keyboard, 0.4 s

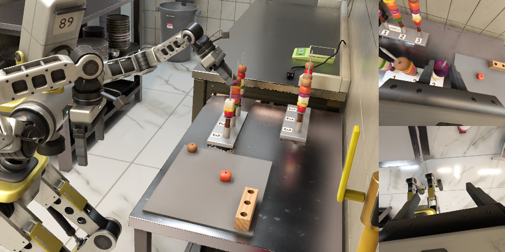R -204 536 902, 0 100 0, -14 0 -99, 110. L 174 565 1454, 69 69 -21, -29 0 -96, 37. Base. Camera 812, 2 46 89, 100 -5 0

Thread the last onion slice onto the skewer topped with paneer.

L> f52 x3
